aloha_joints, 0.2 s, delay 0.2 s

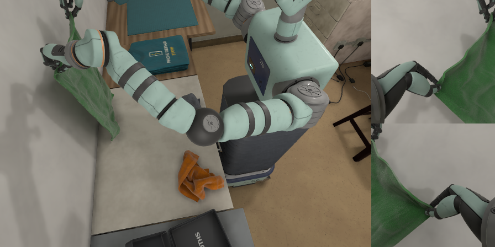R joints 106 62 -73 66 91 -44 34, 729 -221 1280, 55 15 -82, 79 22 57, 0, tips 13 32 105, 14 43 105, 5 37 53. L joints 102 35 -51 60 69 -61 48, 726 38 1278, 53 -19 -83, -78 27 -56, 0, tips 15 -34 103, 14 -48 105, 5 -38 52. Torso joints 248. Base. Camera 426 501 1648, -4 -51 -86, -98 17 -5
[1.784, 0.618, -0.881, 1.047, 1.199, -1.064, 0.845, 0.00, 0.015, -0.034, 0.103, 0.014, -0.048, 0.105, 0.005, -0.038, 0.052, 1.852, 1.073, -1.271, 1.157, 1.594, -0.763, 0.600, 0.00, 0.013, 0.032, 0.105, 0.014, 0.043, 0.105, 0.005, 0.037, 0.053, 0.248, 0.000, 0.000, 0.000]

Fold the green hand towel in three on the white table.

[1.797, 0.609, -0.873, 1.008, 1.210, -1.041, 0.804, 0.00, 0.014, -0.043, 0.100, 0.016, -0.036, 0.100, 0.005, -0.038, 0.052, 1.867, 1.061, -1.270, 1.135, 1.592, -0.780, 0.610, 0.00, 0.014, 0.048, 0.099, 0.017, 0.028, 0.099, 0.005, 0.037, 0.053, 0.248, 0.000, 0.000, 0.000]
